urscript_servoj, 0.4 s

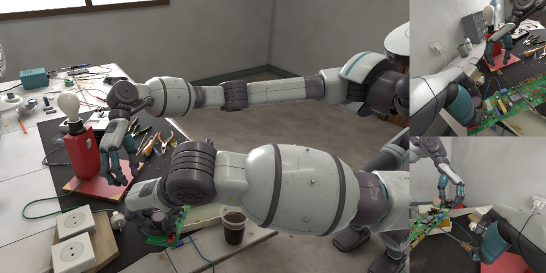R joints 125 35 -52 46 104 -73 -30, 1051 -290 77, -5 41 -91, 77 60 22, 40, tips 21 28 153, 30 88 154, 6 88 155. L joints 140 11 -82 45 104 -65 -7, 1041 -70 95, -17 -15 -97, -74 68 2, 25, tips 20 -33 153, 31 -79 154, 5 -79 154. Torso joints 103. Camera 1165 380 603, -41 -74 -53, -86 50 -2
servoj([2.1860, 0.6091, -0.9123, 0.7990, 1.8182, -1.2800, -0.5201]) # right
rq_move(169) # right
set_thumb([0.021, 0.028, 0.153]) # right
set_index([0.030, 0.088, 0.154]) # right
set_middle([0.006, 0.088, 0.155]) # right
servoj([2.4477, 0.1980, -1.4355, 0.7879, 1.8201, -1.1417, -0.1152]) # left
rq_move(201) # left
set_thumb([0.020, -0.033, 0.153]) # left
set_index([0.031, -0.079, 0.154]) # left
set_middle([0.005, -0.079, 0.154]) # left
set_torso([0.103])

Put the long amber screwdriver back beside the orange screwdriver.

servoj([2.1785, 0.6097, -0.9117, 0.8076, 1.8137, -1.2720, -0.5178]) # right
set_thumb([0.021, 0.027, 0.153]) # right
servoj([2.4468, 0.1990, -1.4336, 0.7880, 1.8227, -1.1436, -0.1147]) # left
rq_move(233) # left
set_thumb([0.023, -0.064, 0.143]) # left
set_index([0.030, -0.059, 0.147]) # left
set_middle([0.006, -0.067, 0.149]) # left
